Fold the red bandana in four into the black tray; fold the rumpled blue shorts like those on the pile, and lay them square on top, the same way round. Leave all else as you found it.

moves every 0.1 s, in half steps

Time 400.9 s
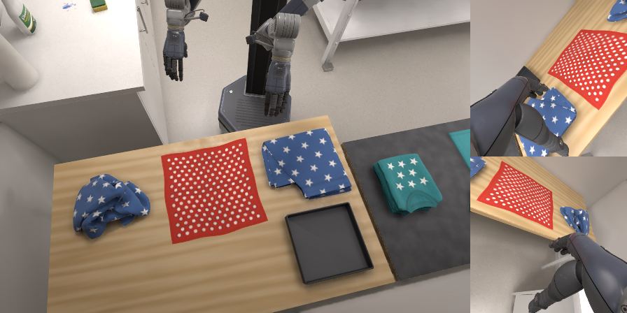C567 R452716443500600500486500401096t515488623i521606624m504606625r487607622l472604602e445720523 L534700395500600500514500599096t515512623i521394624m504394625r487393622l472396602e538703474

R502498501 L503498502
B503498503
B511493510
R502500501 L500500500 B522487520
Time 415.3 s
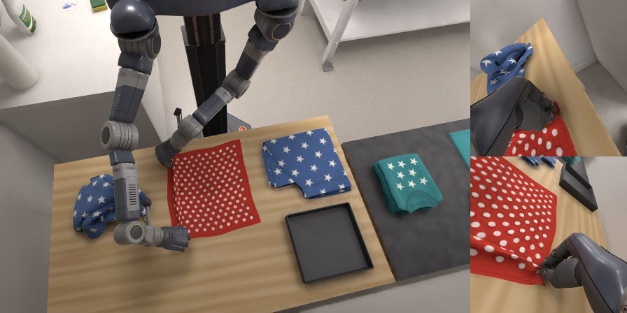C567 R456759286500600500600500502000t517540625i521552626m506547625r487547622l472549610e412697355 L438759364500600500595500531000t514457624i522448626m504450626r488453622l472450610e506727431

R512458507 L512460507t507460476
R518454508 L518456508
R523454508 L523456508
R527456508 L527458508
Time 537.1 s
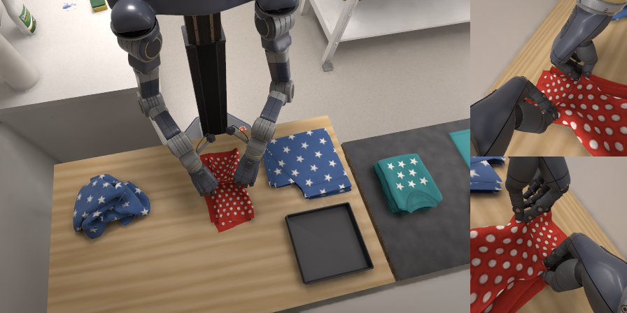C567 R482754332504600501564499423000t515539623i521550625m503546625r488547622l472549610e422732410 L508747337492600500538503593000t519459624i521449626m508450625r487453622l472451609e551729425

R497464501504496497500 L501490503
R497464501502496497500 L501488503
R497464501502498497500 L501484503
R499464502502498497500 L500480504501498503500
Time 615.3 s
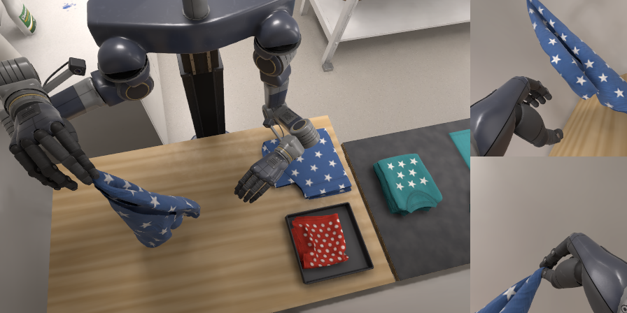C567 R445605290554553434533415459000t515541625i523552626m509553627r487547622l472549609e364662347 L512696312450572452552569551057t515489625i521417625m504417625r487417622l473415609e544732401

R502470508 L495496502496504503500
R502484505 L496498503
R501494503498500499500
hold
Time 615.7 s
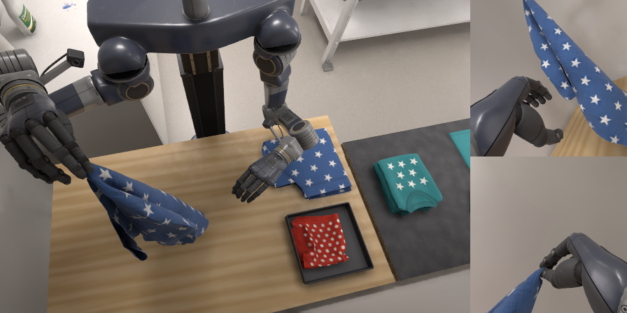C567 R445599291554550432531414460000t515541625i523552626m509553627r487547622l472549609e364659346 L510696312448571452552571548057t515489625i521417625m504417625r487417622l473415609e544732401

hold
hold
hold
R502498505 L503498502
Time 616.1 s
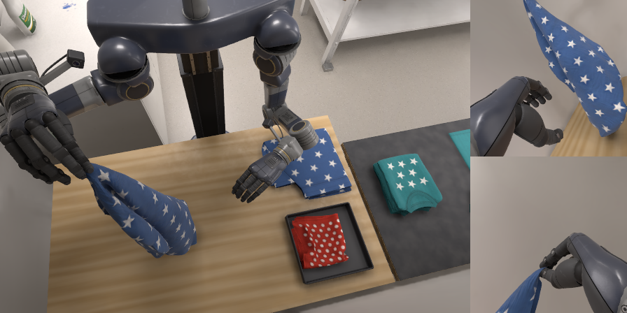C567 R445599291554550432531413461000t515541625i523552626m509553627r487547622l472549609e364659346 L510696312448571452552571548057t515489625i521417625m504417625r487417622l473415609e544732401

R502500505 L505498503
hold
hold
hold
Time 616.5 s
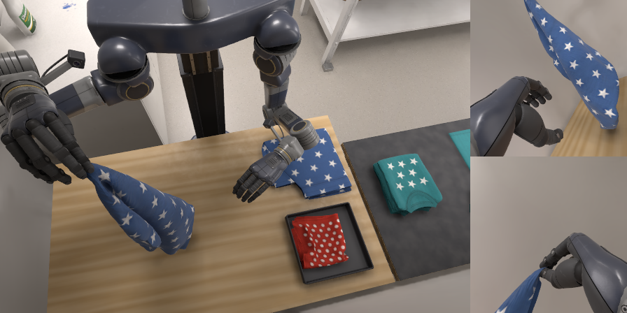C567 R445600291554550432531413461000t515541625i523552626m509553627r487547622l472549609e364660346 L510696312448571452552571548057t515489625i521417625m504417625r487417622l473415609e544732401

hold
hold
hold
hold
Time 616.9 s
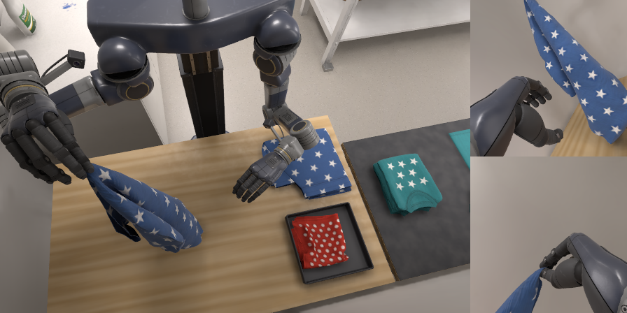C567 R445600291554550432531413461000t515541625i523552626m509553627r487547622l472549609e364660346 L510696312448571452552571548057t515489625i521417625m504417625r487417622l473415609e544732401

hold
hold
hold
hold
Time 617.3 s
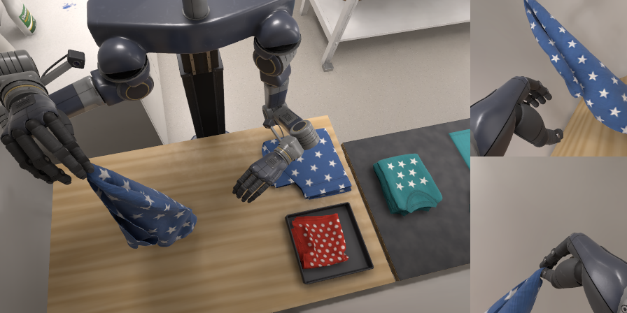C567 R445600291554550432531413461000t515541625i523552626m509553627r487547622l472549609e364660346 L510696312448571452552571548057t515489625i521417625m504417625r487417622l473415609e544732401

hold
hold
hold
hold
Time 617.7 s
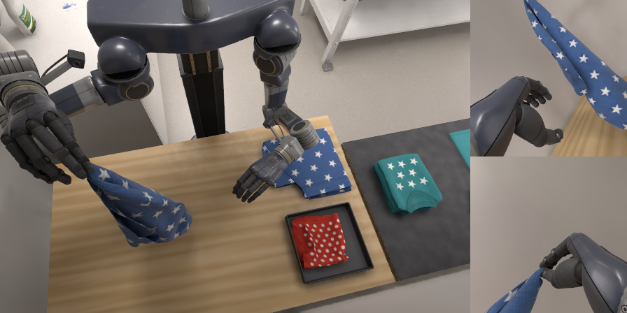C567 R445600291554550432531413461000t515541625i523552626m509553627r487547622l472549609e364660346 L510696312448571452552571548057t515489625i521417625m504417625r487417622l473415609e544732401

hold
hold
hold
hold
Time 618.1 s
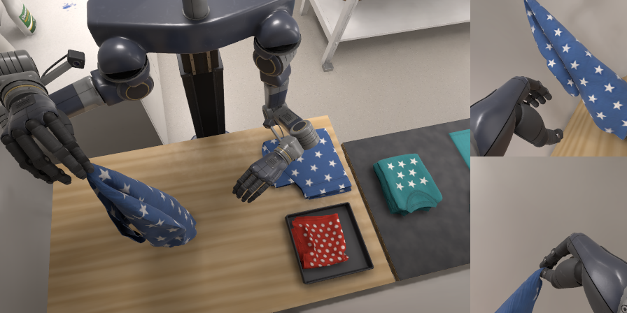C567 R445600291554550432531413461000t515541625i523552626m509553627r487547622l472549609e364660346 L510696312448571452552571548057t515489625i521417625m504417625r487417622l473415609e544732401

hold
hold
hold
hold
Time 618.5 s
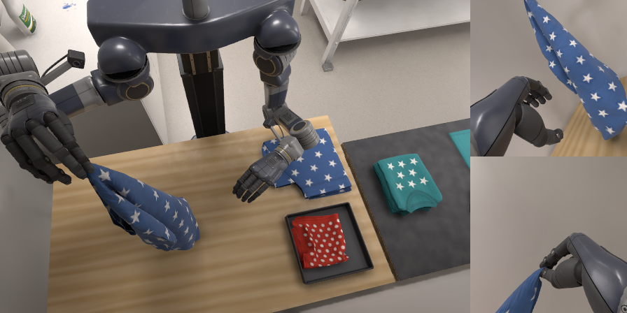C567 R445600291554550432531413461000t515541625i523552626m509553627r487547622l472549609e364660346 L510696312448571452552571548057t515489625i521417625m504417625r487417622l473415609e544732401

hold
hold
hold
hold
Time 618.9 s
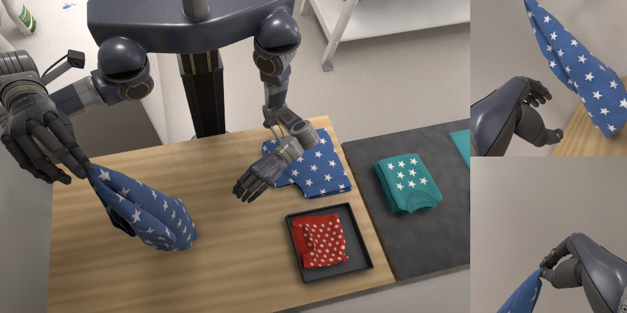C567 R445600291554550432531413461000t515541625i523552626m509553627r487547622l472549609e364660346 L510696312448571452552571548057t515489625i521417625m504417625r487417622l473415609e544732401

hold
hold
hold
hold
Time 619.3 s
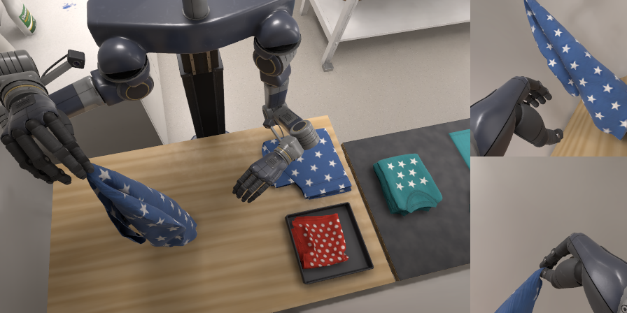C567 R445600291554550432531413461000t515541625i523552626m509553627r487547622l472549609e364660346 L510696312448571452552571548057t515489625i521417625m504417625r487417622l473415609e544732401

hold
hold
hold
hold
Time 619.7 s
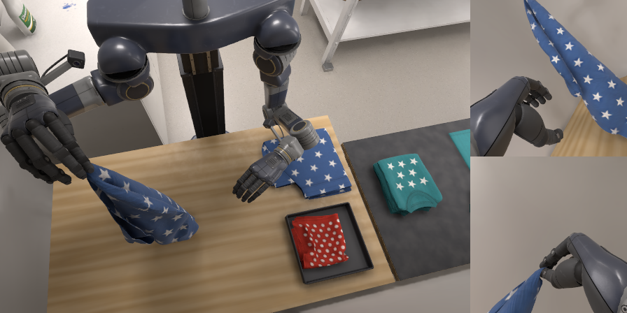C567 R445600291554550432531413461000t515541625i523552626m509553627r487547622l472549609e364660346 L510696312448571452552571548057t515489625i521417625m504417625r487417622l473415609e544732401

hold
hold
hold
hold
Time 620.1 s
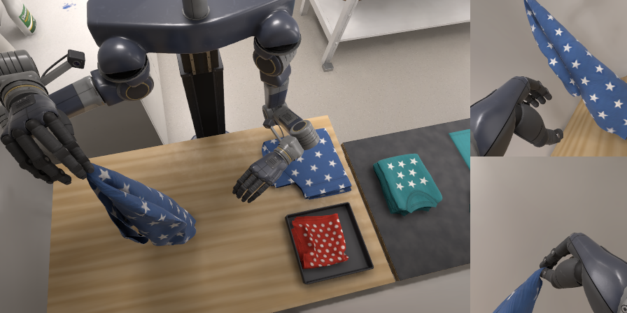C567 R445600291554550432531413461000t515541625i523552626m509553627r487547622l472549609e364660346 L510696312448571452552571548057t515489625i521417625m504417625r487417622l473415609e544732401

hold
hold
hold
hold
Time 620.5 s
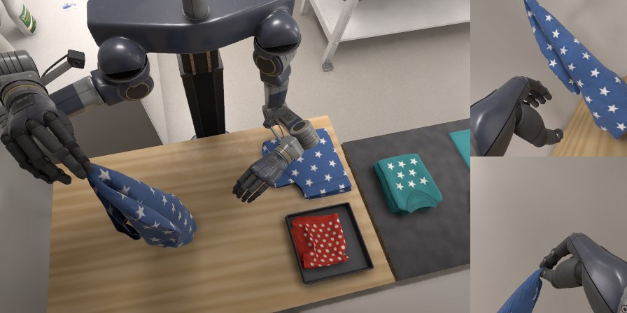C567 R445600291554550432531413461000t515541625i523552626m509553627r487547622l472549609e364660346 L510696312448571452552571548057t515489625i521417625m504417625r487417622l473415609e544732401

hold
hold
hold
hold
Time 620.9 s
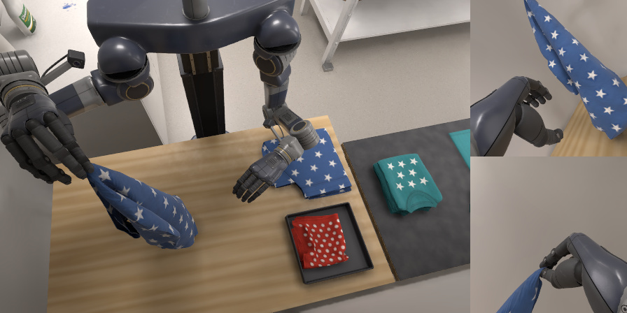C567 R445600291554550432531413461000t515541625i523552626m509553627r487547622l472549609e364660346 L510696312448571452552571548057t515489625i521417625m504417625r487417622l473415609e544732401

hold
hold
hold
hold
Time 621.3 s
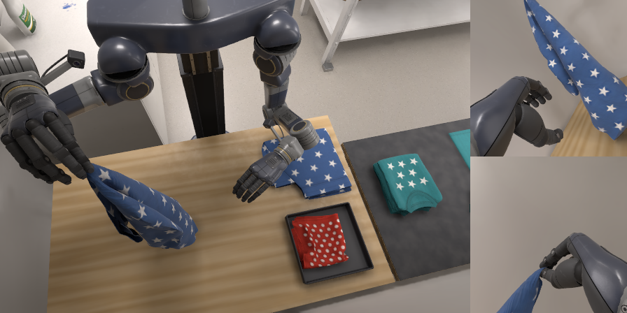C567 R445600291554550432531413461000t515541625i523552626m509553627r487547622l472549609e364660346 L510696312448571452552571548057t515489625i521417625m504417625r487417622l473415609e544732401

hold
hold
hold
hold
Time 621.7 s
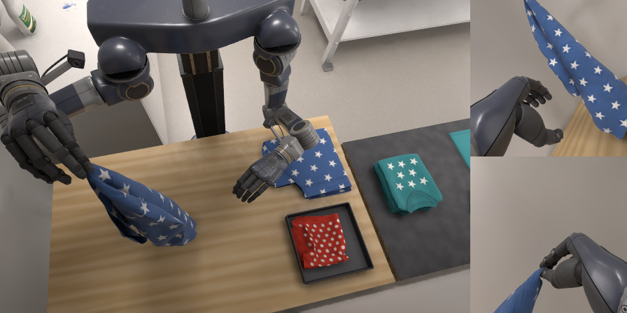C567 R445600291554550432531413461000t515541625i523552626m509553627r487547622l472549609e364660346 L510696312448571452552571548057t515489625i521417625m504417625r487417622l473415609e544732401

hold
hold
hold
hold
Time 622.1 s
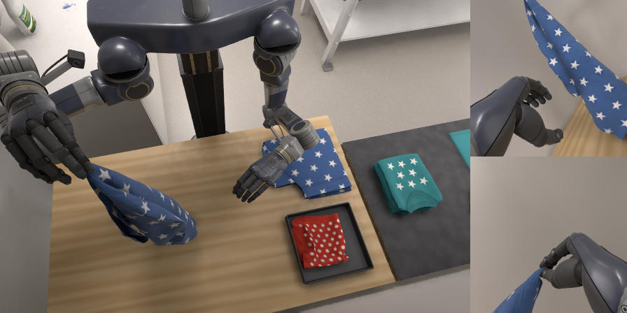C567 R445600291554550432531413461000t515541625i523552626m509553627r487547622l472549609e364660346 L510696312448571452552571548057t515489625i521417625m504417625r487417622l473415609e544732401

hold
hold
hold
hold
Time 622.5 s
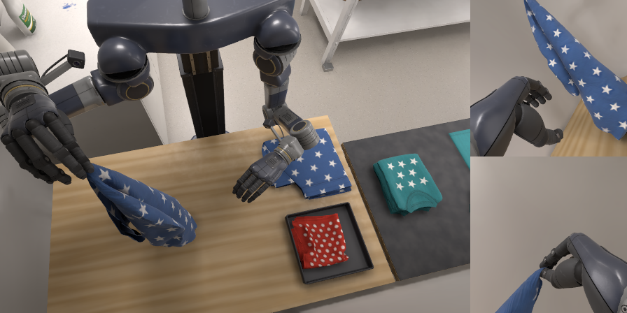C567 R445600291554550432531413461000t515541625i523552626m509553627r487547622l472549609e364660346 L510696312448571452552571548057t515489625i521417625m504417625r487417622l473415609e544732401

hold
hold
hold
hold
